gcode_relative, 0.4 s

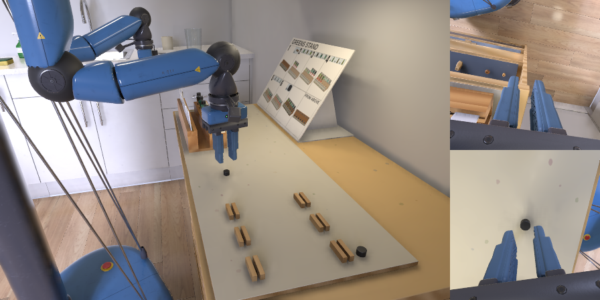R 359 -318 62, 0 0 -100, -98 17 0, 25. L 404 265 134, 0 -1 -100, 37 93 -1, 19. Base. Camera -3 -861 387, 50 75 -43, 83 -56 -3

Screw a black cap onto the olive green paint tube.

T1 G91 G1 X-1.2 Y-2.0 Z-21.5
